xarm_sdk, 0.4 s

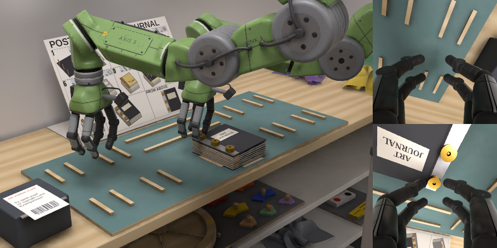R 459 53 69, 12 5 -99, -41 91 0, 27, tips 19 -22 146, 18 22 147, -18 21 147, -18 -21 146. L 482 330 109, 0 0 -100, -32 95 0, 32, tips 18 24 147, 18 -24 146, -18 -24 147, -18 24 146. Base. Camera -495 939 626, 69 -62 -38, -67 -74 -2
right.set_servo_cartesian([459.1, 53.2, 69.1, -179.8, 7.2, -156.0])
right.set_gripper_position(185)
right.move_thumb(18.7, -21.8, 146.2)
right.move_index(18.4, 21.5, 146.6)
right.move_middle(-18.4, 21.1, 146.8)
right.move_ring(-18.4, -21.1, 146.1)
left.set_servo_cartesian([481.9, 329.9, 109.0, -179.9, 0.1, -161.2])
left.set_gripper_position(219)
left.move_thumb(18.5, 24.1, 146.7)
left.move_index(18.4, -24.4, 146.2)
left.move_middle(-18.4, -23.8, 146.7)
left.move_ring(-18.4, 23.8, 146.4)
base.move(0.0, 0.0, 0.0)

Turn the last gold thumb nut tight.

right.set_servo_cartesian([459.1, 52.9, 66.6, -179.8, 7.3, -156.1])
right.set_gripper_position(65)
right.move_thumb(18.7, -12.0, 146.8)
right.move_index(18.4, 12.7, 146.6)
right.move_middle(-18.4, 15.6, 146.9)
right.move_ring(-18.4, -11.5, 146.7)
left.set_servo_cartesian([481.2, 329.8, 109.5, -179.8, 0.2, -161.1])
left.move_thumb(18.5, 23.3, 146.6)
left.move_index(18.4, -25.0, 147.0)
left.move_middle(-18.4, -23.5, 146.8)
left.move_ring(-18.4, 23.1, 146.3)
base.move(0.0, -0.1, 0.0)
